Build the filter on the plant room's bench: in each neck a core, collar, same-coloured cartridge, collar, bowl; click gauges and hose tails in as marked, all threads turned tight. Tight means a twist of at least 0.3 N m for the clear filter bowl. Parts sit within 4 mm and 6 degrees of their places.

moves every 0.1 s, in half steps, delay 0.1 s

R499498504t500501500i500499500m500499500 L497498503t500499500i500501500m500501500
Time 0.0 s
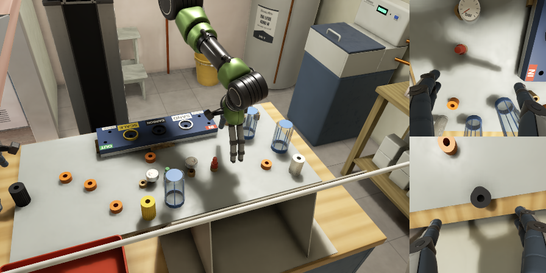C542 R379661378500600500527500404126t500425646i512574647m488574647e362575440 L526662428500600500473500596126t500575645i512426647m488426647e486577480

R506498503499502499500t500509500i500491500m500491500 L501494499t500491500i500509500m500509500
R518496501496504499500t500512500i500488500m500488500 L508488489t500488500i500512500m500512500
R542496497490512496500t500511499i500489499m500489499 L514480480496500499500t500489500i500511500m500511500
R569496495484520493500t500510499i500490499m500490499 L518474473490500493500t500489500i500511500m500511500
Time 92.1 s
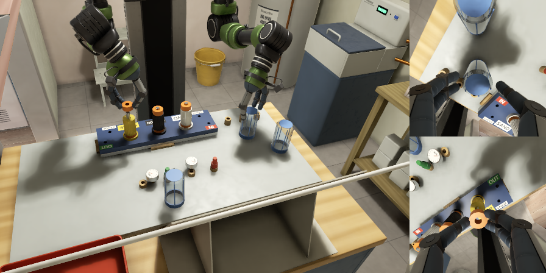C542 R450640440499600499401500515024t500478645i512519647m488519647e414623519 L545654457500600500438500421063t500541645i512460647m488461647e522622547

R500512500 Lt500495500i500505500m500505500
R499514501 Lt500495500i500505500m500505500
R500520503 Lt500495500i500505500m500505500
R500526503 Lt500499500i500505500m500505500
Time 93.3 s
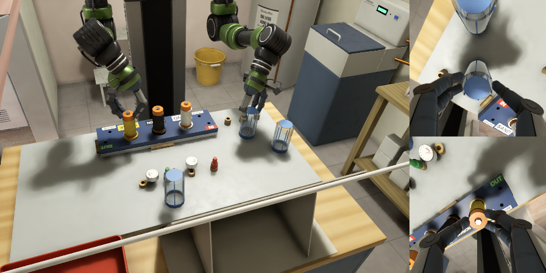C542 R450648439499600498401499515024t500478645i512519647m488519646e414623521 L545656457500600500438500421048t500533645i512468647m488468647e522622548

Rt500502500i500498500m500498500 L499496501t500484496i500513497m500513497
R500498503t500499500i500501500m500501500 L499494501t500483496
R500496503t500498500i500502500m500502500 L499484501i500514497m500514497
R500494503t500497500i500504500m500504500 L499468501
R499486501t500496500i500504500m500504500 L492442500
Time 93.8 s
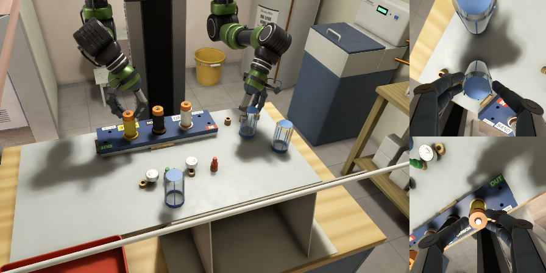C542 R450648440499600498401499514028t500476645i512521647m488520647e414623521 L545655457500600500438500421047t500532645i512468647m488468647e522622547

R500478497500502500500t500488500i500513500m500513500 L480416500500502500500
R507474476500508500500t500481500i500520500m500520500 L459398496
R515474450500516500500t500483500i500519500m500520500 L433394493500504500500
R522480421501524499500t500489500 L409404489
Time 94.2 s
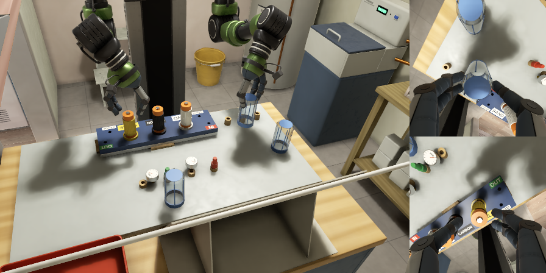C542 R451644436499600498402499518063t500459645i512539647m488539647e415622517 L539638456500600500437500422047t500532645i512468647m488468647e524622542

R529486399500528497500 L394418488501504501500
R532490388500532497500 L381434487501506501500
R533492387499534499500 L374446485
R533490389499532499500 L368458485500506500500
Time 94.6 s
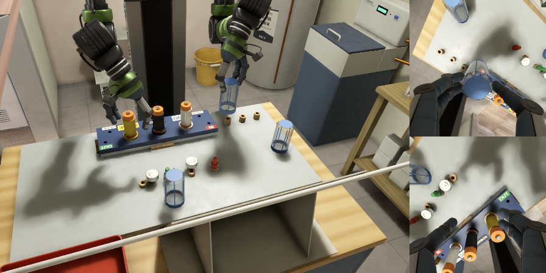C542 R456642420500600500406500534073t500454645i512544647m488545647e418620505 L522627454500600500435500424047t500532645i512468647m488468647e522621538

R530492395499530499500 L366464485
R526492408499526499500 L364470487499504501500
R522494426499522499500 L364474487
R515496448499516499500 L366476485
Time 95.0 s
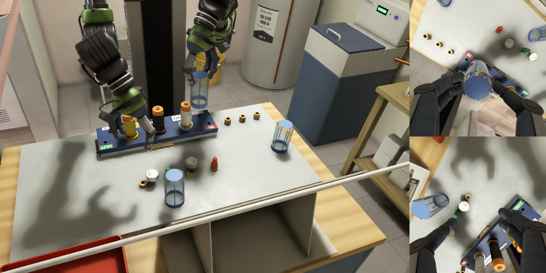C542 R461641402500600500413500549073t500454645i512545647m488545647e423615491 L499621451501600501434501425047t500532645i512468647m488468647e517620531

R510496467499510499500 L370478487
R506498483 L384486489
L404496492
R501498501 L435508495500498500500
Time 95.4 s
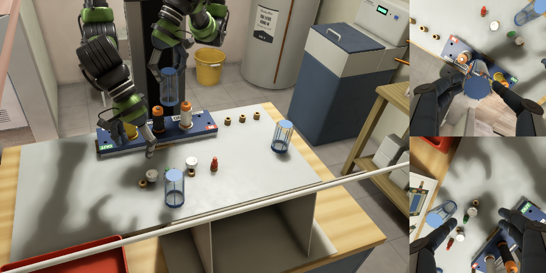C542 R463641396501600500416501554073t500454645i512545647m488545647e425613485 L478618448500600501433501425047t500532645i512468647m488468647e510617525

L462514499
L486512500
L496506501
L501500501499500501500
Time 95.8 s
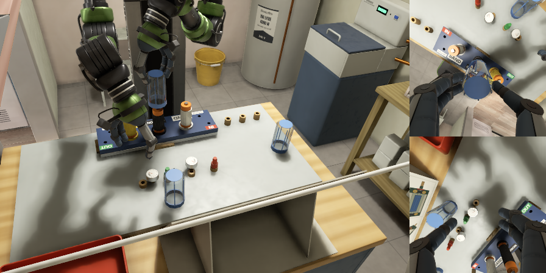C542 R463641396501600500416501554073t500454645i512545647m488545647e425613485 L471620447501600501434501425047t500532645i512468647m488468647e507617524

hold
hold
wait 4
R503498503
hold
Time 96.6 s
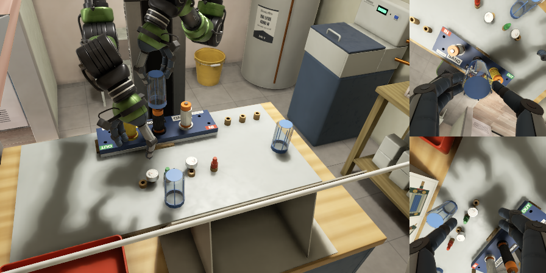C542 R463641396501600500416501554073t500454645i512545647m488545647e425613485 L471620447500600500434500425047t500532645i512468647m488468647e507617524

hold
hold
L499508504
L499520504501500499500
L500542506501498499500
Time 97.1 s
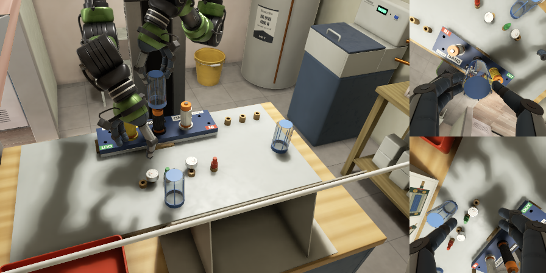C542 R463641396501600500416501554073t500454645i512545647m488545647e425613485 L471621447500600500434500425047t500532645i512468647m488468647e507617524

L501560504
L501574504
L500580503500498500500
L501578501500496500500
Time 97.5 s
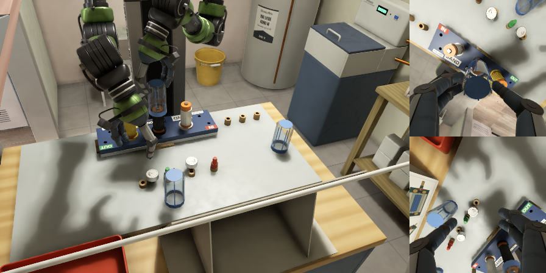C542 R463641396501600500416501554073t500454645i512545647m488545647e425613485 L471630447501600501435501424047t500532645i512468647m488468647e509619529

L501574501
L500558503
L500542503
L500524503
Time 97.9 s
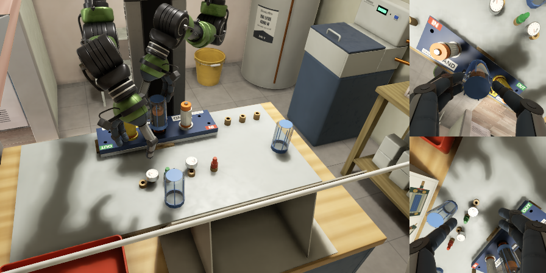C542 R463641396501600499416501554073t500454645i512545647m488545647e425613485 L471643447501600502436502423047t500532645i512468647m488468647e511620534

L500516503
L500508503499504501500
L500502503500516500500
R500498503 L500502503500554500500
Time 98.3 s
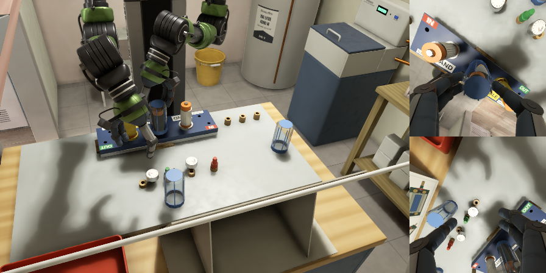C542 R463641396501600499416501554073t500454645i512545647m488545647e425613485 L471646447501600501436501423047t500532645i512468647m488468646e511620536

L500504503501596501500
L500504503501626501500
L500502503501634501500
L500502503501620501500
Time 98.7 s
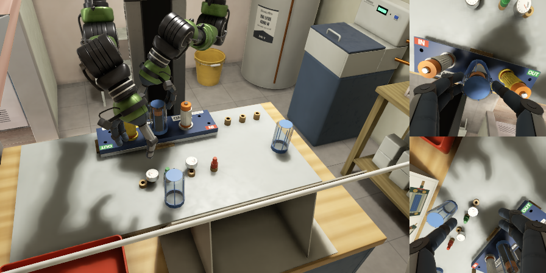C542 R463641396501600499416501554073t500454645i512545647m488545647e425613485 L471646447501600501409502459047t500532645i512468647m488468646e511619531

L500502503503598503500
L500496503501562501500
L500492503501532501500
hold
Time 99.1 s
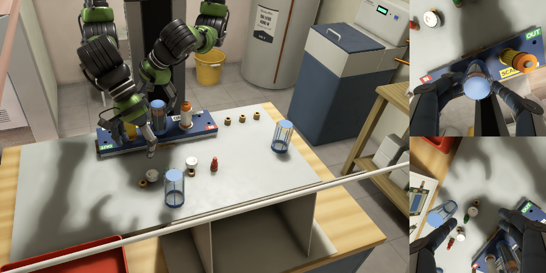C542 R463641396501600499416501554073t500454645i512545647m488545647e425613485 L471646447501600501402501518047t500532645i512468647m488468646e510617523

hold
hold
L500492503t500488498i500511498m500510498
Lt500496499i500504499m500504499
L500488503499500501500t500501500i500499500m500499500
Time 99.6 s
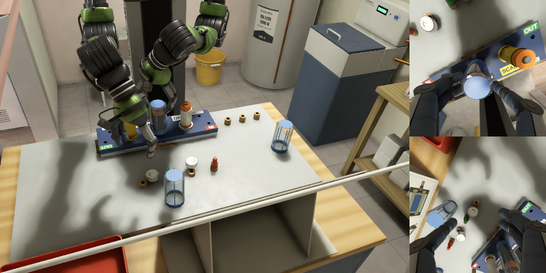C542 R463641396501600500416501554073t500454645i512545647m488545647e425613485 L471646447501600501403501523048t500533645i512468647m488468647e510617522

L500486503497500503500t500502500i500498500m500498500
L500476503t500503500i500497500m500497500
L501472504t500503500i500497500m500497500
L503472503
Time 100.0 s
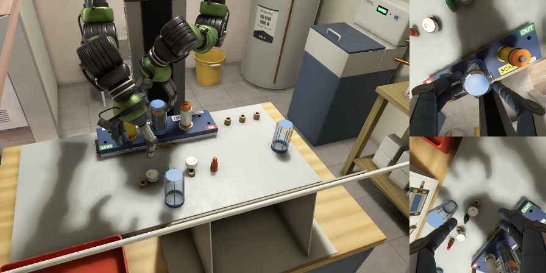C542 R463641396501600499416501554073t500454645i512545647m488545647e425613485 L471643447500600500403500523053t500535645i512465647m488465647e510616522

L506476503500498500500
L528484503500490500500
L550492504500478500500t500501500
L548506511500470500500
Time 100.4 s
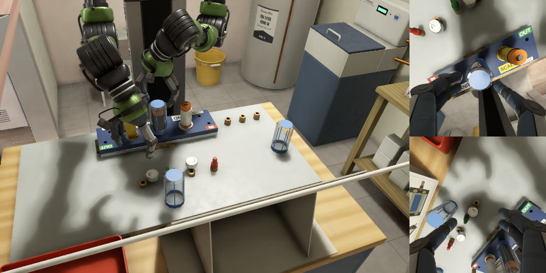C542 R463641396501600500416501554073t500454645i512545647m488545647e425613485 L474640447500600500402500518056t500537645i512463647m488464647e511617522

L531514520500466500500
L520514534500464500500
L524510541501464499500
L534510537501464499500
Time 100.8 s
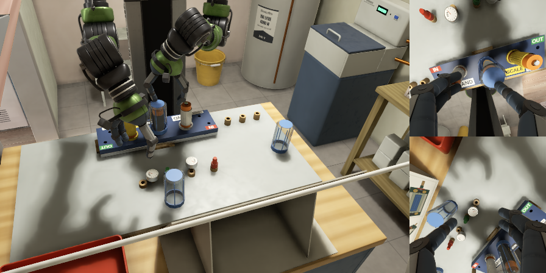C542 R463641396501600499416501554073t500454645i512545647m488545647e425613485 L479641450499600500400499499058t500539645i512463647m488464647e513619528

L543510522503466497500
L541508501501466496500t500497501
L534508486501466496500
L517508472501466496500t500495501
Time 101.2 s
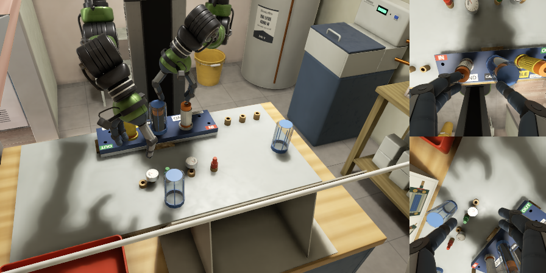C542 R463641397501600499416501554073t500454645i512545647m488545647e425613485 L485641453498600500402498479060t500541645i512463647m488464647e515621535

L500510466501464496500t500495501
L480510469501464496500
L465510479500464497500t500497500
L453510496500464497500
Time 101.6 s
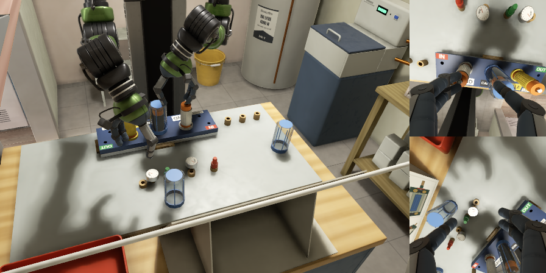C542 R463641396501600499416501554073t500454645i512545647m488545647e425613485 L484641448498600500409498459055t500535646i512463647m488464647e515620533

L449510512500464497500
L451510530501466496500t500505501
L458508546503470497500t500506502
L475510557503480497500t500507502
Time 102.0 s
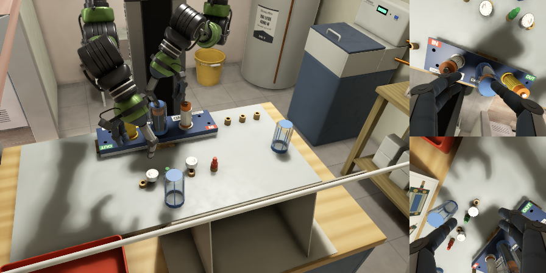C542 R464641396501600500416501554073t500454645i512545647m488545647e425613485 L477641449499600499419498441052t500533645i512463647m488464647e513621535

L493510558t500507501
L514510551
L529510539t500503500
L541510521
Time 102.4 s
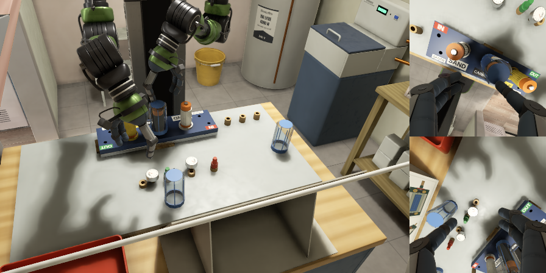C542 R463641396501600499416501554073t500454645i512545647m488545647e425613485 L476641457499600499424498435061t500542646i512463647m488464647e515622543

L547510507t500497500
L545510486t500495501
L537510471t500493500
L521510459t500493500
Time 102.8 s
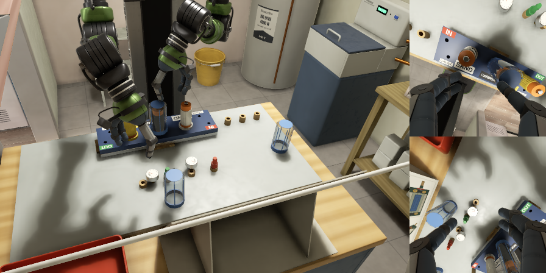C542 R463641397501600499416501554073t500454645i512545647m488545647e425613485 L482641458498600499423498436062t500543646i512463647m488464647e516622546

L505510455t500493500
L487510459
L473510468
L460510483
